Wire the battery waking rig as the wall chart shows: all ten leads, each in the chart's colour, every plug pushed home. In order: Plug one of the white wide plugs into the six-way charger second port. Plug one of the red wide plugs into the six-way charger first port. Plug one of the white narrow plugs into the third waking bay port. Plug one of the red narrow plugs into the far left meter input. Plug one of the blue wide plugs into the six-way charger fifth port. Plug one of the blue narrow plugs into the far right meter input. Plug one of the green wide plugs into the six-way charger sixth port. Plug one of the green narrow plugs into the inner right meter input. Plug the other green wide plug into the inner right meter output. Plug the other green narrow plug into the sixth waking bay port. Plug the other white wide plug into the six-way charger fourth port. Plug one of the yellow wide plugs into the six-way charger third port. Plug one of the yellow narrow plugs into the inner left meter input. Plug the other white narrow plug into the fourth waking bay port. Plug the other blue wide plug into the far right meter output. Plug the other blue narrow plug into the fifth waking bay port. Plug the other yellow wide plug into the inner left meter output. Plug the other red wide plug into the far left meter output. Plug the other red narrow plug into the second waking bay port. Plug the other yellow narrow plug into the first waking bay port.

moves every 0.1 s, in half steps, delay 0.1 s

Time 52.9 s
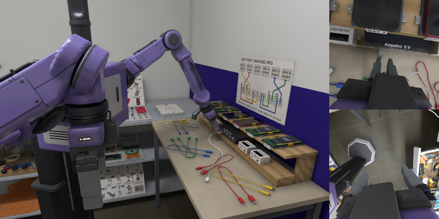C518 R463566333500600500519500402094e394551306 L569621528544589506513500401028e503499518

L460486417500582500500
L466494418499584502500
L470498419498586501500
L471500424498586499500
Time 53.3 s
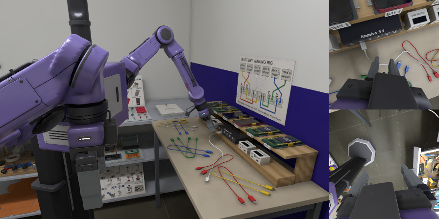C518 R463566333500600500519500402094e394551306 L562617515543589488471501404029e494497528

L474500427498586499500e476544566
L475500431498586499500
L477500434500586500500
L475500433500586500500
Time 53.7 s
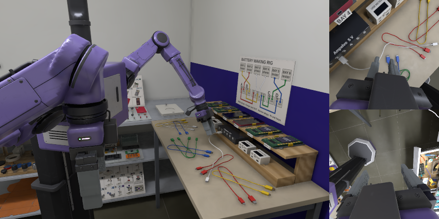C518 R463566333500600500519500402094e394551306 L557617503532589469430500429029e490503539

L477500434500586500500
L477500434498586499500
L477500434498586499500
L476500435498586499500
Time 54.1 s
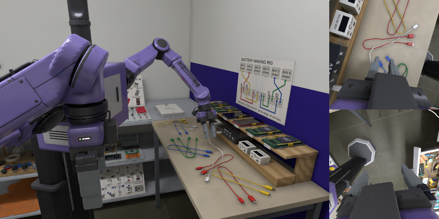C518 R463566333500600500519500402094e394551306 L554617492513590457404500471029e491511544

L475500433498586499500
L475500431498584501500
L474500427499584502500
L473500424500584500500
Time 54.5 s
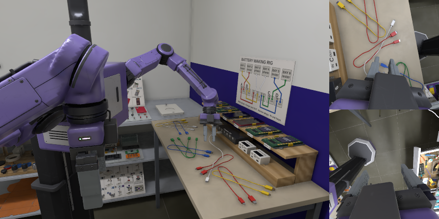C518 R463566333500600500519500402094e394551306 L550617481492589456402500519029e498517541

L472500420500584500500
L471500417498582499500
L469502417498578501500
L469502417498572501500
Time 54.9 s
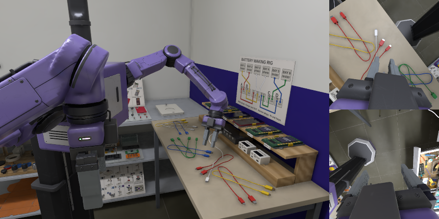C518 R463566333500600500519500402094e394551306 L545617469472589465421500562029e507519530

L471502424500560500500
L476500435500544500500
L484500458500526500500
L491500479
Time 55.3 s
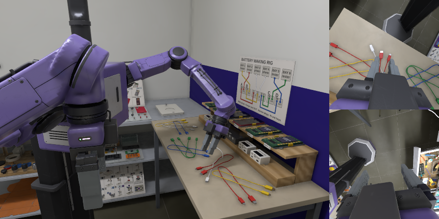C518 R463566333500600500519500402094e394551306 L541618456461589477449500586029e514521517

hold
hold
hold
hold
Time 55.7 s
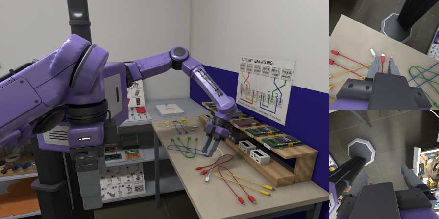C518 R463566333500600500519500402094e394551306 L540618453459589479453500588029e515521515

L502530501504494493500
L501562502508486488500
L499594504511480482500
L499606504511480482500
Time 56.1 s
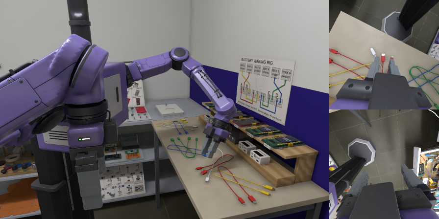C518 R463566333500600500519500402094e394551306 L540621453462590479451500587029e515522514

L499596504508484486500
L501576502
L502546501
L499524502
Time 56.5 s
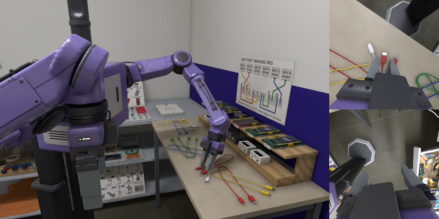C518 R463566333500600500519500402094e394551306 L540637454471594481443500582029e517526510

hold
hold
hold
L500502500500500500471
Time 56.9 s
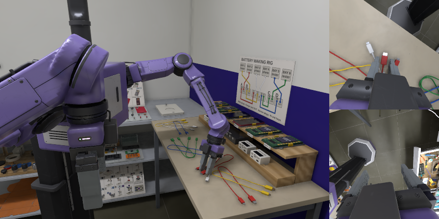C518 R463566333500600500519500402094e394551306 L540640454472594481443500582029e518528510

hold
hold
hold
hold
